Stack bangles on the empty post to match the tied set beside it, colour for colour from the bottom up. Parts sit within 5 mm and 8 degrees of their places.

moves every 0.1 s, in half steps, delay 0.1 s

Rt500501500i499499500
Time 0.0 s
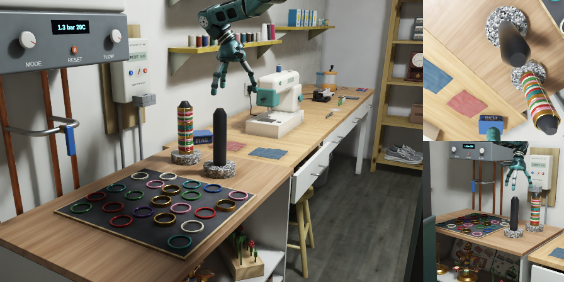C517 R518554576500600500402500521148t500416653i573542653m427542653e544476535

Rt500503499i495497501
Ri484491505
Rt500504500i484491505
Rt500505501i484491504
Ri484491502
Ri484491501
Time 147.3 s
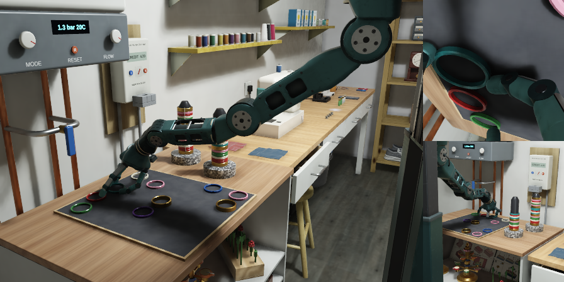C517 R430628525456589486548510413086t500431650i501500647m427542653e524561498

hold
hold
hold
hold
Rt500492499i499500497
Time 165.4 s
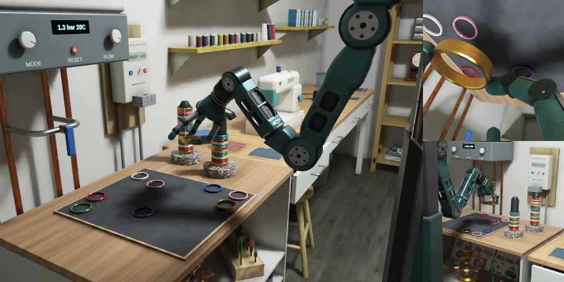C517 R487588528450586496514504401087t500429652i500500645m427542653e562582492

R546438567500502500500
R547440570
R550446572501502498500
R552454576501504498500
R552468576
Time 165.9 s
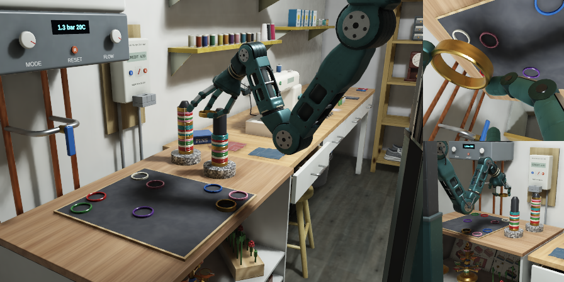C517 R501570549450587497513504401087t500429652i500500645m427542653e558576508

R552482573500502500500
R540502557
R525518536
R512516514
R503506502
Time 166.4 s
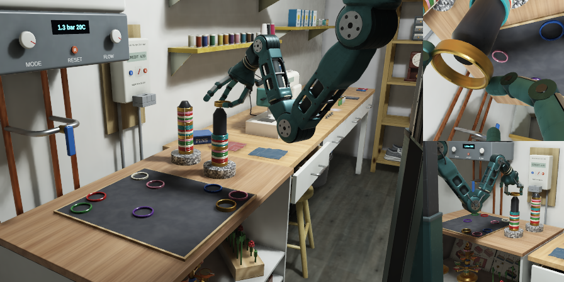C517 R513567565450587497512504401087t500429652i500500645m427542653e564573518

R498500499
hold
R498500499
R489504498
R479508497503502499500
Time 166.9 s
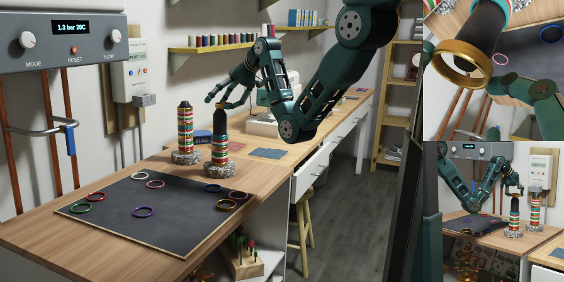C517 R513568566450587498512504401087t500429652i500500645m427542653e564573518

R481516496
R489524496
R496532500
R500538500
R502548501
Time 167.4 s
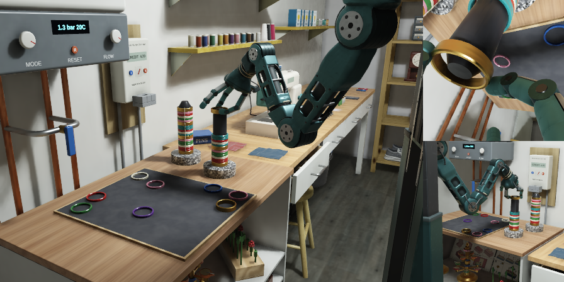C517 R509574565450587499511505401087t500429652i500500645m427542653e564576514

R500560500
R501564498
R501558498502500501500
R500542500
R500526500
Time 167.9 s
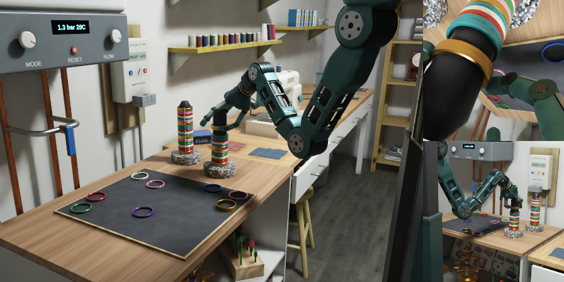C517 R510587565450587499511505401087t500429652i500500645m427542653e570581506

R500512500
hold
hold
Rt500494500i498499498
Ri496498496
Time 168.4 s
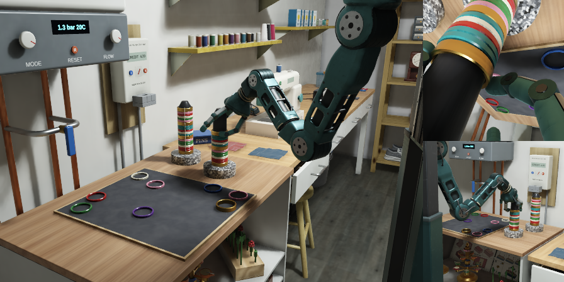C517 R510592565450587499511506401087t500429652i500500645m427542653e571582504

Ri495497495
Rt500494500i494497495
Rt500494500
Rt500494499i497498499
Rt500497499i499499501
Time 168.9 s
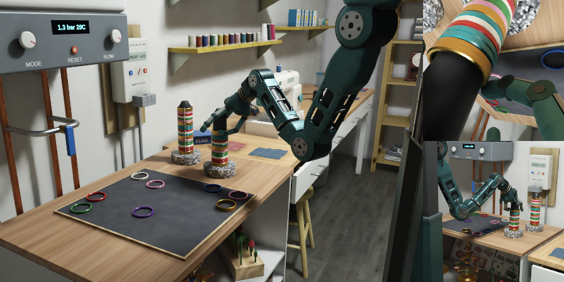C517 R510592565450587499511506401098t500418652i495497641m427542653e571582504

Ri502501504
Ri504502505
Rt500501500i506503505
Ri506503503
Ri504502500
R504500500i503502499
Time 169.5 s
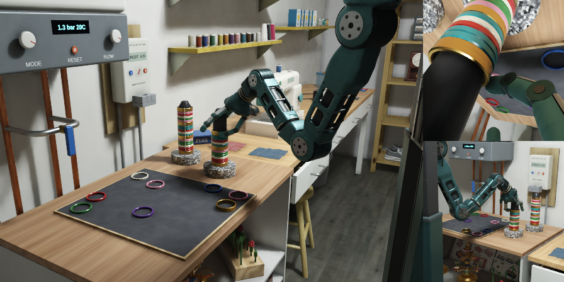C517 R510592565450587499511506401095t500417651i500500647m427542653e571582504

R519496500i497499496
R534494497500502500500i496498497
R549494480501508498500
R552498456501514494500t500501501
R525510427502520492500
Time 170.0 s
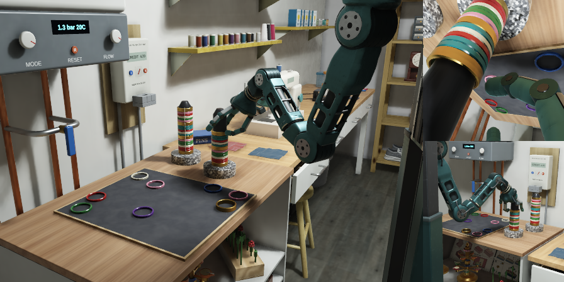C517 R516591564450587501508506401095t500418651i499500644m427542653e574583502

R494524405504522493500t500502501
R463534406504518493500
R440538422503510495500
R419542444501500498500
R408544463500492500500
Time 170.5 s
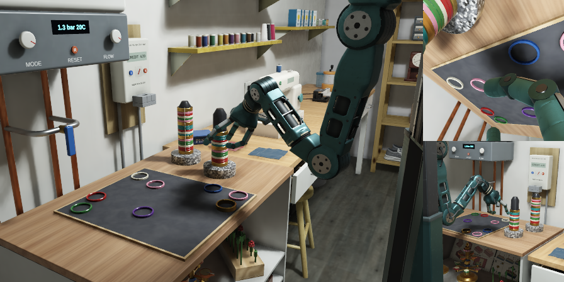C517 R513597542456589512493510401094t500419652i498499644m427542653e579587486

R402544476500486500500
R398542483500482500500
R398542488499482502500
R398542490499484502500
R401546490499488502500
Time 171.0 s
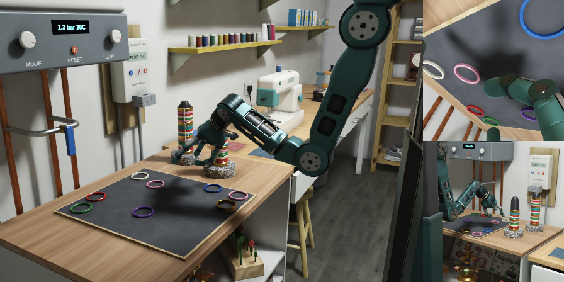C517 R487609535456590507504510401094t500419652i498499644m427542653e568585488

R409546488499490502500
R428544487
R451538492
R475522494
hold
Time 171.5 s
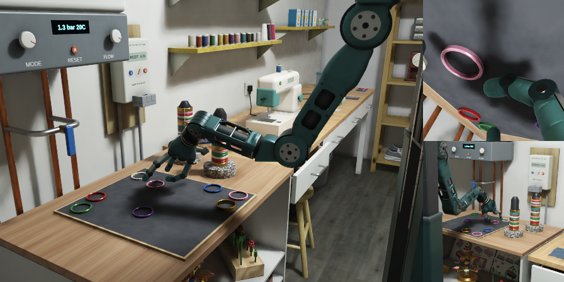C517 R466621532455589503512509401094t500419652i498499644m427542653e555580490

hold
hold
hold
hold
R487502499501498498500
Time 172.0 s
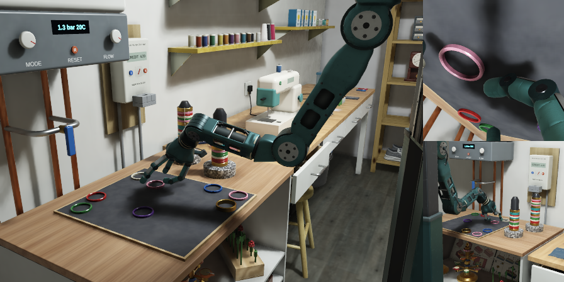C517 R465622532455589503512509401094t500419652i498499644m427542653e554579490

R473506498
R465514496
R466526494
R479528497
R491522499
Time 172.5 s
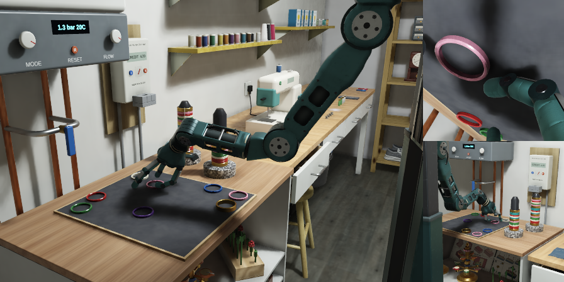C517 R457626531456590503513509401094t500419652i498499644m427542653e549576491

R500514500
R500504500
hold
Ri500500501
Rt500511500
Rt500512500
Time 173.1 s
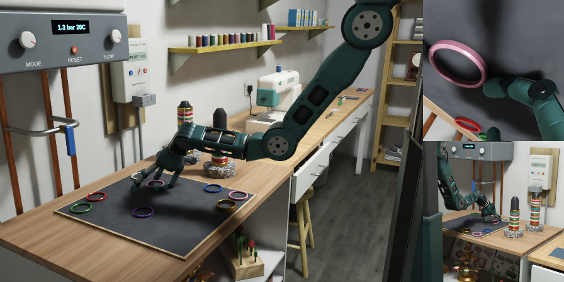C517 R457628531456590503512510401095t500420652i498499644m427542653e548576491

Rt500512500i500500501
Rt500514499
Rt500518499
Rt500521499i499500499
Rt500524501
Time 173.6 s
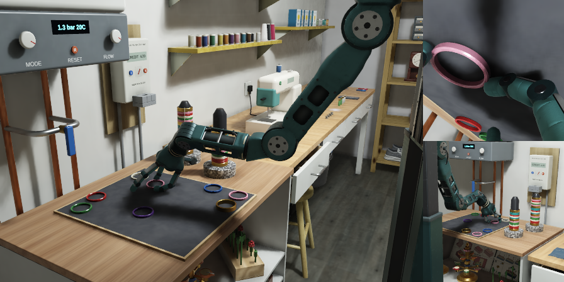C517 R457628531455589503512510401088t500428650i499499645m427542653e548576491

Rt500520503i497498497
hold
hold
hold
R503500499
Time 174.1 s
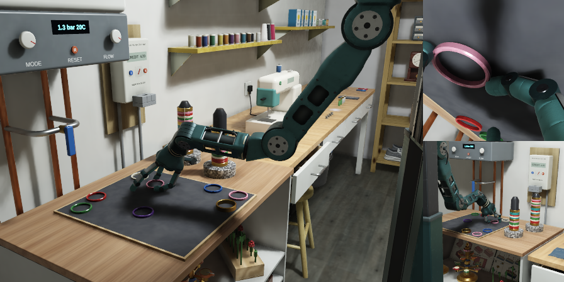C517 R457628531455589503512510401087t500429651i500500645m427542653e547576491

R503494499
R502478501
R505458503
R515434509498502499500
R527418516494502499500
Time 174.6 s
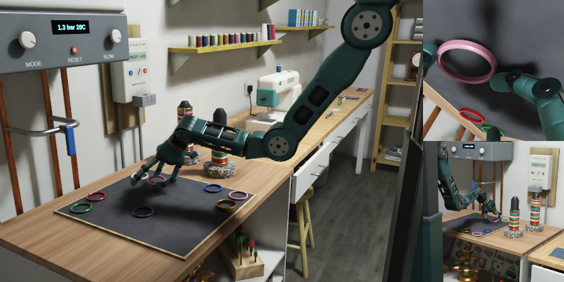C517 R458622531456590503512509401088t500433652i505503648m427542653e548576491

R541414525492500498500
R551418531492500498500
R558420535494500499500
R560422536497500498500
R563426535
